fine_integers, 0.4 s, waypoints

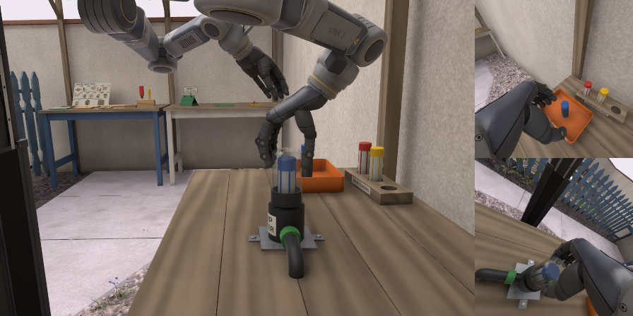R 456 -4 1005, -1 0 -100, -95 32 1, 50, tips 15 13 125, 21 78 126, 4 78 126, -13 78 121, -27 81 110. L 476 317 1113, 44 -21 -87, -43 -90 0, 56, tips 15 -12 124, 21 -82 125, 4 -82 125, -12 -83 122, -27 -85 109. Base. Camera 371 -661 1156, -1 98 -22, 100 0 -2
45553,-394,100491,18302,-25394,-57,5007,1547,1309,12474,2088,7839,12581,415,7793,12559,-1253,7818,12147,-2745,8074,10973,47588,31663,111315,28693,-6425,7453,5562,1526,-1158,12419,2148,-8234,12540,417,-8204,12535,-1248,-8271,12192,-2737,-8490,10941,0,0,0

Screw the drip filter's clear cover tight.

45616,-392,100522,17978,-25587,-57,3227,1779,4322,11831,2054,6486,12335,410,7184,12374,-1252,7584,12145,-2754,7678,10946,47577,31660,111320,28690,-6423,7453,5553,1532,-1163,12420,2145,-8251,12541,420,-8208,12534,-1245,-8205,12193,-2714,-8447,10875,-16,-4,0
